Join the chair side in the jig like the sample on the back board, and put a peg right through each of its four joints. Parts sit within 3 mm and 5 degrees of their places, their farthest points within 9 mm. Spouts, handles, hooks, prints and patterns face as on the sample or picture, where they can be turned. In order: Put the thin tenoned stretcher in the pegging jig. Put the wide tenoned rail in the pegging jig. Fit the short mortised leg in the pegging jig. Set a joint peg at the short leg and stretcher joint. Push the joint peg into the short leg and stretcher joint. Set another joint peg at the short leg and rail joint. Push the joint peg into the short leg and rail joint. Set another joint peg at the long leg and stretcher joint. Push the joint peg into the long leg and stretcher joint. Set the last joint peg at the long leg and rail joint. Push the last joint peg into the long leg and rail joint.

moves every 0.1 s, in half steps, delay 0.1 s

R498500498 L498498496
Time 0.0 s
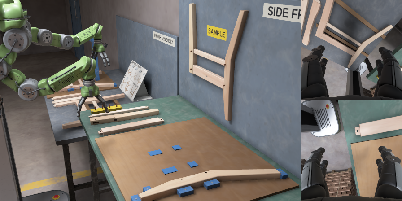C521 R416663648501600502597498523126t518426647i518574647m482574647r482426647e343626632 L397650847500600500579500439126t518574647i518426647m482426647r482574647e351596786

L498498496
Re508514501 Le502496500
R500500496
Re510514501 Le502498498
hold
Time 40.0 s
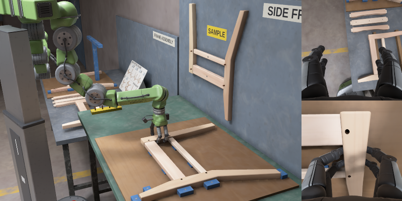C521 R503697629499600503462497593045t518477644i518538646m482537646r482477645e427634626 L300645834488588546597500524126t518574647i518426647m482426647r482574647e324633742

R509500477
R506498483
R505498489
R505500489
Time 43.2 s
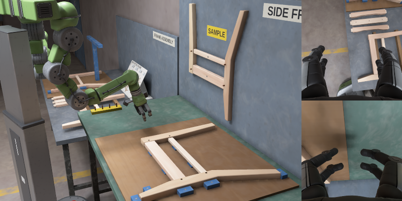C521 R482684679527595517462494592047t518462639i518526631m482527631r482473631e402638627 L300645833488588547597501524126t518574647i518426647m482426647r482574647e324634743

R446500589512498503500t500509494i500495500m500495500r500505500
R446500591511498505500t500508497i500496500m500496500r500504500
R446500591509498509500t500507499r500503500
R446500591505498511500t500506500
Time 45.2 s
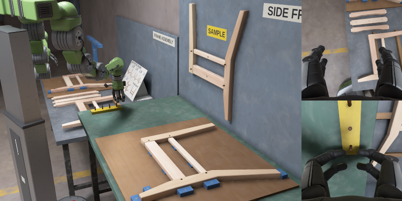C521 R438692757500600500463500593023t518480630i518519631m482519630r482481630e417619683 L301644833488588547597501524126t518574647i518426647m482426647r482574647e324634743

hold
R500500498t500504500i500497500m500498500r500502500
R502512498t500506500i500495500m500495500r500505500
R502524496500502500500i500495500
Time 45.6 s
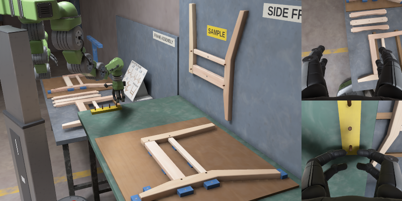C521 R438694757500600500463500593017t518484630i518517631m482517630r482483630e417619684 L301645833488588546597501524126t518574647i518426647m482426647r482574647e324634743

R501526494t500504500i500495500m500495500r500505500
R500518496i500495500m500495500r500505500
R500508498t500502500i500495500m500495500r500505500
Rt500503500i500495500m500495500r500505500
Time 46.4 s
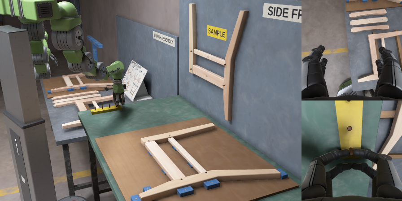C521 R438698757500600500464500593006t518488631i518510631m482507631r482493631e417619684 L301645833488588547597501524126t518574647i518426647m482426647r482574647e324634743

Rt500511493i500484490m500487490r500513490
Rt500514491i500480486m500483487r500518487
Rt500513492i500481487r500517488
Ri500480487
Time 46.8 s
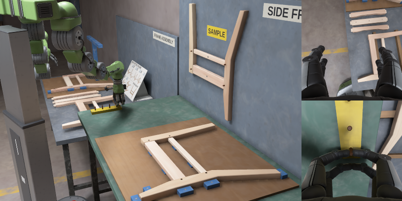C521 R439698757500600500464500593002t518490630i518509630m482506629r482495629e417619684 L301645833488588547597501524126t518574647i518426647m482426647r482574647e324634743

Rm500484489r500516489
hold
R500498496
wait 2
R500478496
R501458494
R503440492
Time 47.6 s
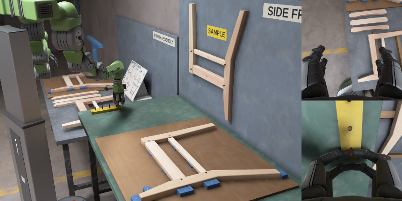C521 R439695757500600500464500593002t518490630i518508630m482505628r482495629e417619683 L301645833488588546597501524126t518574647i518426647m482426647r482574647e324634743

R506428485502500500500
R520426463510500497500
R535436439515502492500
R549460420519504490500e493538408 Le500502502
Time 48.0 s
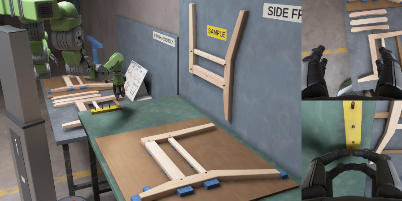C521 R441682754501600504464497593002t518490630i518508630m482505628r482495629e417621677 L301645833488588546597501524126t518574647i518426647m482426647r482574647e324634743

R557484407521502489500
R559498404519502488500
R559500406516502486500
R559502406512502486500
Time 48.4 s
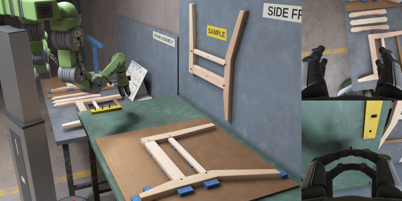C521 R453677736509598519465485592002t518490630i518508630m482505628r482495629e414631655 L301644833488588547597500524126t518574647i518426647m482426647r482574647e324634743

R557502407508502487500
R558500408504502485500
R559502406500502486500
R559502408499502488500
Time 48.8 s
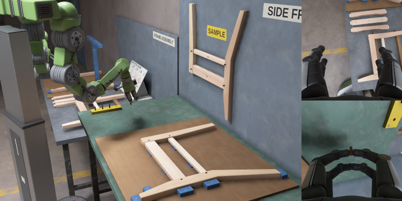C521 R468677714520594527464482592002t518490630i518508630m482505628r482495629e409636636 L301645833488588546597500524126t518574647i518426647m482426647r482574647e324634743

R559500408495502491500
R559500408493504493500
R560500410491504495500
R559500408490504497500
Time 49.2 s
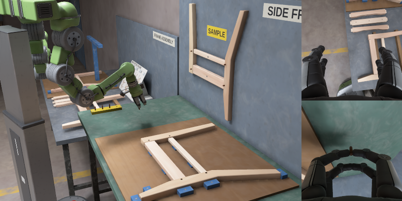C521 R481677694526594524465487593002t518490630i518508630m482505628r482495629e407637631 L301645833488588547597500524126t518574647i518426647m482426647r482574647e324634743

R558500410488504499500
R560500410486502502500
R561500408486502504500
R561500408487504508500
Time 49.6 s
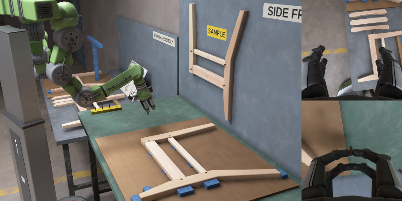C521 R494677675526595515466494594002t518490630i518508630m482505628r482495629e412635631 L301645833488588547597500524126t518574647i518426647m482426647r482574647e324634743

R562498410487504510500e553476504 Le500502500
R562498410488502514500
R561498408488502518500
R562500410490502519500
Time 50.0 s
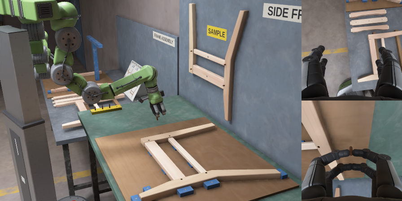C521 R507677655518598506468500595002t518490630i518508630m482505628r482495629e426630632 L301645833488588547597500524126t518574647i518426647m482426647r482574647e324634743

R560502412492500521500
R551512423494500519500
R541522437496502515500
R524530461497502508500
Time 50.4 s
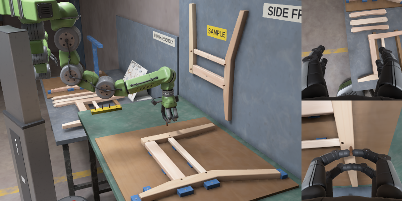C521 R519679638502600501469499595002t518490630i518508630m482505628r482495629e443623629 L301644833488588547597501524126t518574647i518426647m482426647r482574647e324634743

R510528485
R500516496498500500500
hold
hold
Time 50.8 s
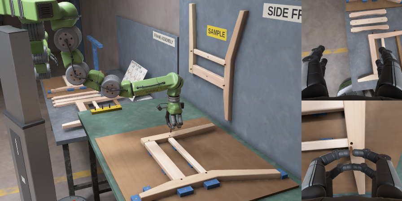C521 R522684634499600500469500595002t518490630i518508630m482505628r482495629e445623629 L301644833488588547597501524126t518574647i518426647m482426647r482574647e324634743

hold
R500500498
hold
R500500498
hold
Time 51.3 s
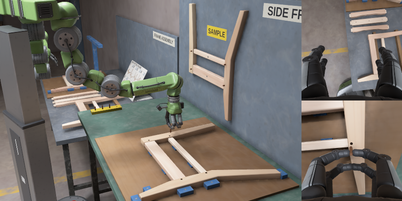C521 R522684635500600500469500595002t518490630i518508630m482505628r482495629e445623629 L301644833488588547597501524126t518574647i518426647m482426647r482574647e324634743

hold
R494512499
R490522499
R492520499
R498512498
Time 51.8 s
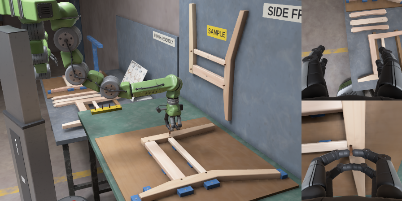C521 R520687635499600500469500595002t518490630i518508630m482505628r482495629e444624629 L301645833488588547597501524126t518574647i518426647m482426647r482574647e324634743

R500510498
R500510498
R498508496
R498504496
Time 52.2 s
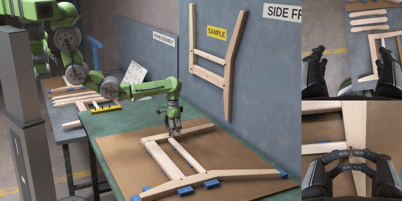C521 R520689635500600500469500595002t518490630i518509630m482505628r482495629e444625629 L301644833488588547597501524126t518574647i518426647m482426647r482574647e324634743

R498504496
R498504496
hold
hold
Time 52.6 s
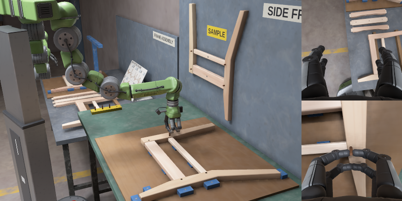C521 R520690634500600500469500595002t518490630i518509630m482505628r482495629e444625629 L301645833488588547597501524126t518574647i518426647m482426647r482574647e324634743

Rt500510494i500484490m500487492r500513492
R498502496t500503498i500494497m500495498r500505498
Rt500499500i500500501m500501500r500499500
R500500496i500501500
R500496498t500498500i500502500m500502499r500499499
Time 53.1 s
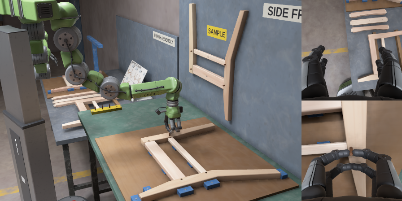C521 R520690634500600500469500595004t518489630i518509631m482507629r482494629e444625629 L301645833488588547597501524126t518574647i518426647m482426647r482574647e324634743

R500490498t500498500i500502500r500498500
R500480498t500496500i500504500m500503500r500497500
R498474498r500497500
R498480498t500499500m500504501r500495500
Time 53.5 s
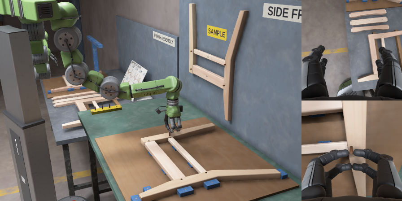C521 R520687634500600500469500595011t518485630i518513631m482509628r482491629e443625629 L301644833488588547597501524126t518574647i518426647m482426647r482574647e324634743

Rt500501500m500504501r500496501
Rm500504501r500496501
Rr500498501
Rt500504500i500496499m500498501r500502501
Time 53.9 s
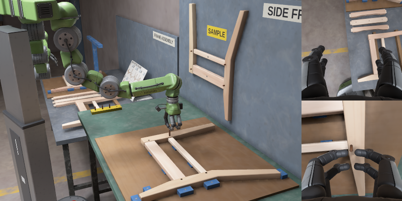C521 R520685634500600500469500595013t518485630i518514631m482513629r482487630e443624629 L301645833488588547597501524126t518574647i518426647m482426647r482574647e324634743

Rt500505500i500494499m500496501r500504501
R498500500t500505500r500505500
R498502500t500504500i500495500m500495500r500505500
R500502498t500503500i500495500m500495500r500505500
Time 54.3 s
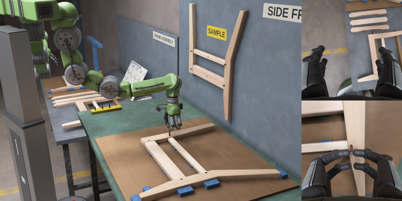C521 R520685634500600500469500595002t518491630i518509630m482510631r482490631e443624629 L301644833488588547597501524126t518574647i518426647m482426647r482574647e324634743

R500502498t500503500m500495500r500505500
R500504498t500504500i500497500m500496500
R498510498t500505497i500492495m500492495r500508495
R498514496t500502498i500495497m500496497r500504497
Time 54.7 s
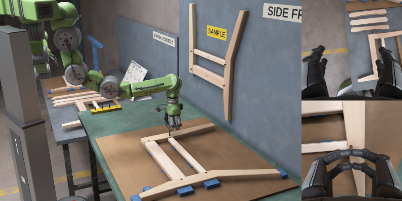C521 R520686634500600500469500595000t518493631i518506631m482507631r482494631e444624629 L301644833488588547597501524126t518574647i518426647m482426647r482574647e324634743

R498520496t500509494i500484490m500485489r500515489
R498524496t500516488i500475480m500475479r500525479
R498528496t500520484i500470474m500470472r500530472
R498532496t500520485
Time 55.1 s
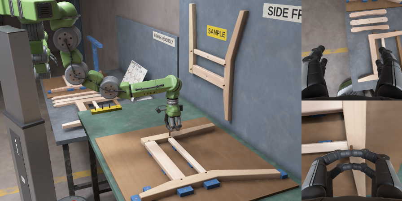C521 R520688634500600500469500595000t518494629i518506629m482506630r482494630e444625629 L300645833488588547597500524126t518574647i518426647m482426647r482574647e324634743

R496534497i500471476m500471474r500529473
R496538497
R496540497
R496538497
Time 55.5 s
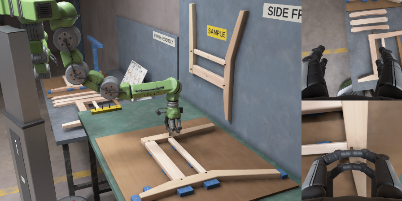C521 R521691634500600500469500595000t518495628i518505628m482505629r482495630e444626629 L300645833488588547597500524126t518574647i518426647m482426647r482574647e324634743

R494540497
R494546497
R494546497502500500500t500519487i500470477
R498532498
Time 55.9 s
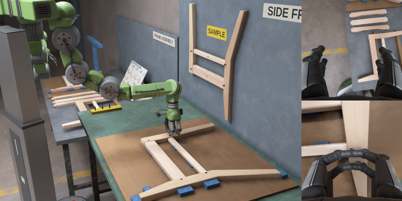C521 R520694634500600499469500595000t518495627i518505628m482505629r482495630e445626629 L299645833488588547597500524126t518574647i518426647m482426647r482574647e324634743

hold
hold
R496514498t500516489i500473480m500474477r500526477
R498496500t500505497i500488493m500488490r500512490
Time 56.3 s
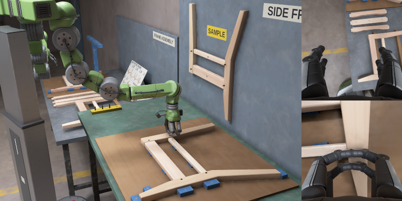C521 R520694634500600500469500595000t518495628i518505628m482505629r482495630e444627629 L300645833488588547597500524126t518574647i518426647m482426647r482574647e324634743

R497472504t500491502i500507501m500507499r500493499
R488450514501500494500t500486503i500515502m500515501r500485501
R462452539502500486500
R439466566506498481500t500493501m500509502r500491502
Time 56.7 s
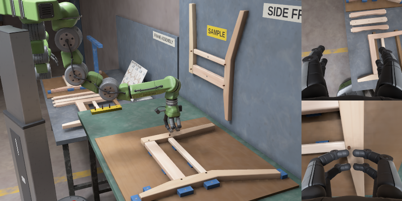C521 R519687637503600500469500595012t518485630i518513629m482514629r482486629e441627629 L301644833488588547597501524126t518574647i518426647m482426647r482574647e324634743

R429482581508498479500
R430496585508498479500
R432504585510498483500
R433504583512498484500
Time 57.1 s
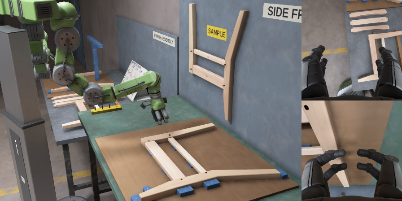C521 R502684657520598506468501595023t518480631i518519630m482519630r482481631e417635631 L300645833488588547597500524126t518574647i518426647m482426647r482574647e324634743

R433502583513498488500
R431502583513498490500
R433500581513498492500
R433500581514496496500
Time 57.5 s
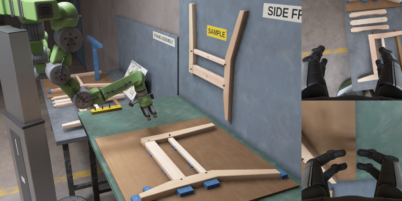C521 R490684673527595514467496594023t518480631i518519630m482519630r482481631e407637629 L301644833488588547597501524126t518574647i518426647m482426647r482574647e324634743

R435500582514496500500
R435502582512496503500
R435502582511496505500
R435500582509498507500
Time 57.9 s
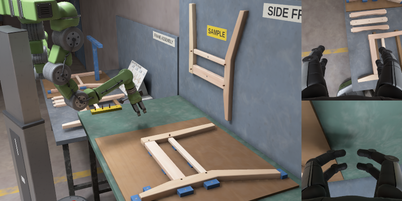C521 R473684694527594523464487593023t518480631i518519630m482519630r482481631e401639627 L301645833488588547597501524126t518574647i518426647m482426647r482574647e324634743

R436498584505498509500
R435500582503496512500
R436500584502496514500
R436500584498498514500
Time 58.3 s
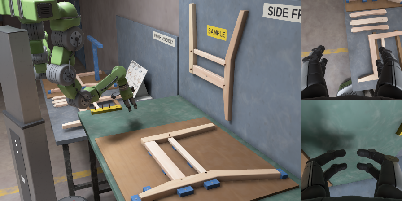C521 R459684712519595525464483592023t518480631i518519630m482519630r482481631e405638633 L301645833488588547597501524126t518574647i518426647m482426647r482574647e324634743

R436498584494498515500
R436498584492498515500e521480572
R438496584490498513500e520474580
R436496584485498512500e515470591
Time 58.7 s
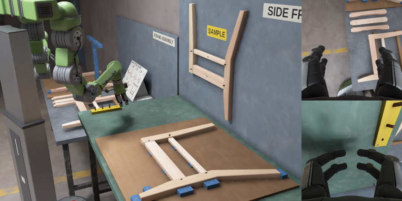C521 R446684729511597520465485592023t518480631i518519630m482519630r482481631e409636644 L301644833488588547597501524126t518574647i518426647m482426647r482574647e324634743

R436500584481498512500e512464603
R437504582481498512500e509456608
R448516571483498510500
R460528553487498506500
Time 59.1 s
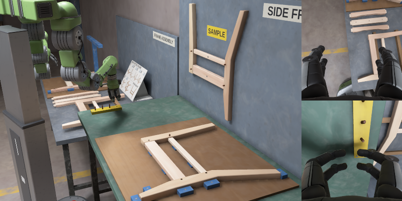C521 R430687749502600504464497593023t518480631i518519630m482519630r482481631e411626671 L301645833488588547597501524126t518574647i518426647m482426647r482574647e324634743

R477532529492498503500
R491528509
R498518498
R500504496502500502500
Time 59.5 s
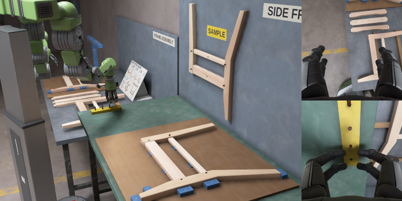C521 R427693753501600500464501593023t518480631i518519630m482519630r482481631e411623677 L301645833488588547597501524126t518574647i518426647m482426647r482574647e324634743

R502498496
hold
hold
hold
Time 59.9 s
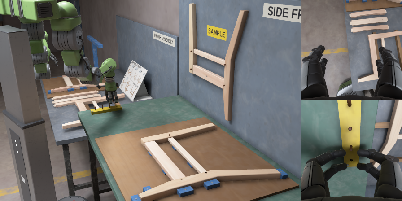C521 R427692753500600500464500593023t518480631i518519630m482519630r482481631e411623677 L301645833488588547597501524126t518574647i518426647m482426647r482574647e324634743

hold
hold
hold
R502512496t500507500i500495500m500495500r500505500
R502524496
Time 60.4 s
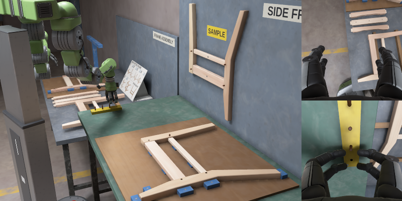C521 R427693753500600500464500593023t518481631i518519630m482519630r482481631e411624677 L301645833488588547597501524126t518574647i518426647m482426647r482574647e324634743

R502526496m500495500r500505500
R502518498t500503500i500495500m500495500r500505500
Rt500502500i500495500m500495500r500505500
Rt500503500i500495500m500495500r500505500
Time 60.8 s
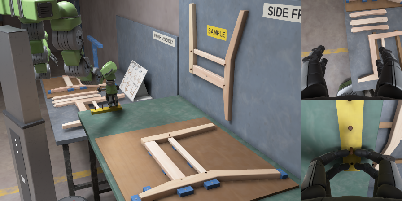C521 R428698753500600500464500593008t518488631i518512630m482512631r482488631e411624677 L301645833488588546597501524126t518574647i518426647m482426647r482574647e324634743

Rt500503500i500495500m500495500r500505500
Rt500499500i500500501m500495500r500505500
Ri500501500m500495500r500505500
R500500498t500505497i500492496m500494496r500506496
